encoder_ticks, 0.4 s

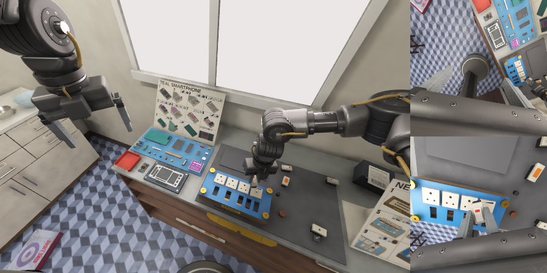R joints 89 24 -110 107 -71 -7 -14, 470 -174 938, 0 0 -100, 11 -99 0, 24. L joints 145 39 -115 131 -71 39 -152, 380 258 1267, 0 0 -100, 48 -88 0, 110. Torso joints 839. Base. Camera 130 4 1535, 69 4 -72, 6 -100 0
3055,2321,795,3262,1244,1965,1886,24,3703,2493,739,3541,1236,2496,315,110,839,0,0,2048

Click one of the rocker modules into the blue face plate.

3083,2118,787,3204,1259,2012,2266,14,3703,2493,740,3541,1237,2497,316,110,838,0,0,2048
